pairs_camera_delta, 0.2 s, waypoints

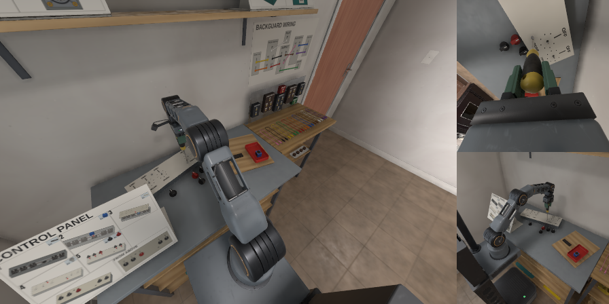R -244 -69 782, -2 71 71, -52 -61 60, 32. Base. Camera 750, 0 -71 -71

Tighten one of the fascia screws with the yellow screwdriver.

position x=+0 y=+2 z=+1 rotation rx=+0.0 ry=-18.8 rz=-18.9 grip=-9 | base forward=+0 left=+0 turn_left=+0.0
